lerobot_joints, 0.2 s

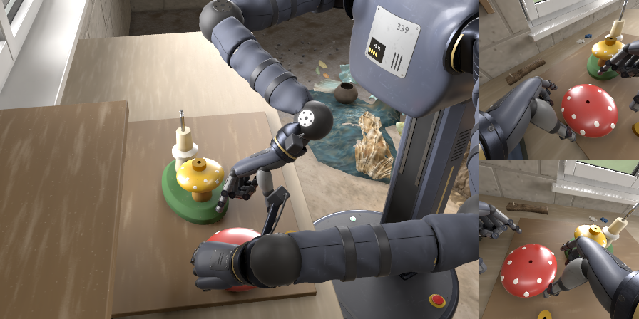R joints 87 2 -106 100 45 -95 157, 512 76 86, 30 30 -91, 71 -71 0, 64, tips 15 -7 125, 15 101 125, 6 43 74, -10 40 66, -22 39 59. L joints 67 41 -68 68 108 -63 -22, 612 176 85, -30 -30 -91, -71 70 0, 72, tips 15 12 123, 16 -106 124, 6 -44 76, -10 -41 66, -21 -39 60. Torso joints 622. Base. Camera 859 674 793, -38 -67 -64, -87 50 -1
{"right_j1.pos": 87.3, "right_j2.pos": 1.8, "right_j3.pos": -106.1, "right_j4.pos": 100.1, "right_j5.pos": 45.5, "right_j6.pos": -95.2, "right_j7.pos": 156.5, "right_grip.pos": 67, "right_thumb_x.pos": 14.9, "right_thumb_y.pos": -7.2, "right_thumb_z.pos": 124.5, "right_index_x.pos": 14.9, "right_index_y.pos": 100.6, "right_index_z.pos": 125.3, "right_middle_x.pos": 6.1, "right_middle_y.pos": 43.3, "right_middle_z.pos": 74.2, "right_ring_x.pos": -10.0, "right_ring_y.pos": 40.4, "right_ring_z.pos": 65.8, "right_little_x.pos": -21.6, "right_little_y.pos": 38.6, "right_little_z.pos": 59.4, "left_j1.pos": 66.9, "left_j2.pos": 40.8, "left_j3.pos": -68.1, "left_j4.pos": 67.9, "left_j5.pos": 108.2, "left_j6.pos": -63.0, "left_j7.pos": -21.6, "left_grip.pos": 75, "left_thumb_x.pos": 15.3, "left_thumb_y.pos": 11.9, "left_thumb_z.pos": 123.0, "left_index_x.pos": 15.9, "left_index_y.pos": -105.5, "left_index_z.pos": 123.7, "left_middle_x.pos": 5.9, "left_middle_y.pos": -43.9, "left_middle_z.pos": 76.4, "left_ring_x.pos": -9.8, "left_ring_y.pos": -40.7, "left_ring_z.pos": 66.4, "left_little_x.pos": -21.4, "left_little_y.pos": -38.6, "left_little_z.pos": 59.8, "t1.pos": 621.7, "forward.pos": 0.0, "left.pos": 0.0, "turn_left.pos": 0.0}

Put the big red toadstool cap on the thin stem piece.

{"right_j1.pos": 87.3, "right_j2.pos": 1.8, "right_j3.pos": -106.1, "right_j4.pos": 100.1, "right_j5.pos": 45.5, "right_j6.pos": -95.2, "right_j7.pos": 156.5, "right_grip.pos": 67, "right_thumb_x.pos": 14.9, "right_thumb_y.pos": -7.0, "right_thumb_z.pos": 124.6, "right_index_x.pos": 15.0, "right_index_y.pos": 100.7, "right_index_z.pos": 125.7, "right_middle_x.pos": 6.1, "right_middle_y.pos": 43.5, "right_middle_z.pos": 73.8, "right_ring_x.pos": -10.0, "right_ring_y.pos": 40.4, "right_ring_z.pos": 65.6, "right_little_x.pos": -21.4, "right_little_y.pos": 38.6, "right_little_z.pos": 59.4, "left_j1.pos": 66.9, "left_j2.pos": 40.8, "left_j3.pos": -68.1, "left_j4.pos": 67.9, "left_j5.pos": 108.2, "left_j6.pos": -63.0, "left_j7.pos": -21.6, "left_grip.pos": 75, "left_thumb_x.pos": 15.3, "left_thumb_y.pos": 12.5, "left_thumb_z.pos": 122.9, "left_index_x.pos": 15.7, "left_index_y.pos": -106.1, "left_index_z.pos": 124.1, "left_middle_x.pos": 5.8, "left_middle_y.pos": -43.9, "left_middle_z.pos": 74.0, "left_ring_x.pos": -9.8, "left_ring_y.pos": -40.8, "left_ring_z.pos": 65.9, "left_little_x.pos": -21.0, "left_little_y.pos": -39.1, "left_little_z.pos": 59.5, "t1.pos": 621.7, "forward.pos": 0.0, "left.pos": 0.0, "turn_left.pos": 0.0}
